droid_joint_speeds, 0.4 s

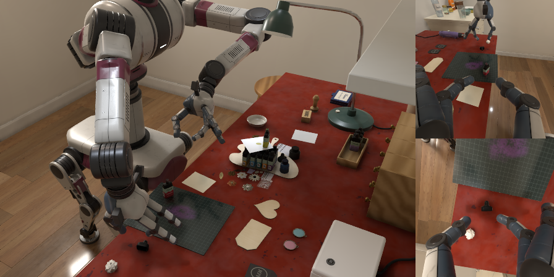R joints 146 26 -37 69 29 -62 -78, 581 -585 72, -1 17 -98, 94 33 5, 48, tips 0 -35 145, 23 98 133, 0 30 146, -23 99 132. L joints 113 8 76 106 31 21 -34, 515 -259 138, 15 -89 -42, -99 -14 -7, 39, tips 0 29 145, 23 -102 129, 0 -28 147, -23 -102 129. Torso joints 88. Camera 1075 -1090 778, -42 72 -55, 86 51 0

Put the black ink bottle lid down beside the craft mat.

[0.13, -0.01, -0.08, -0.02, -0.07, -0.12, 0.02, 0.63, 0.000, 0.002, 0.000, 0.000, 0.002, -0.001, 0.000, 0.000, 0.000, 0.000, 0.002, -0.003, 0.00, 0.00, 0.00, 0.00, 0.00, 0.00, 0.00, 0.69, 0.000, 0.000, 0.000, 0.000, 0.000, 0.000, 0.000, 0.000, 0.000, 0.000, 0.000, 0.000, 0.000]
